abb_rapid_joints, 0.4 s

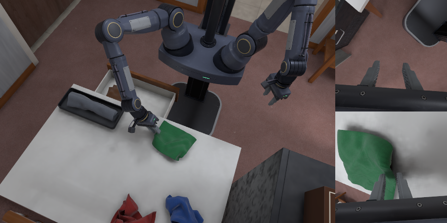R joints 22 66 25 88 -20 32 7, 514 -85 828, 0 53 -85, -1 -85 -53, 22. L joints 60 -8 26 132 -19 44 -77, 244 364 1023, 0 0 -100, -82 -57 0, 45. Torso joints 589. Base. Camera 959 98 1940, -45 -13 -88, -36 93 5
T_ROB_R: MoveAbsJ [22.1,65.6,24.6,88.0,-20.1,32.2,6.8], vmax, fine, tool0;
T_ROB_R: g_MoveTo 21.8;
T_ROB_L: MoveAbsJ [60.4,-7.7,25.7,132.1,-18.9,44.4,-77.3], vmax, fine, tool0;
T_ROB_L: g_MoveTo 45.0;
Set_torso [589.2];
Set_base [0.0,0.0,0.0];

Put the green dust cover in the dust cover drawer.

T_ROB_R: MoveAbsJ [24.9,64.1,25.2,88.9,-19.9,33.5,4.7], vmax, fine, tool0;
Set_base [0.1,0.0,0.0];
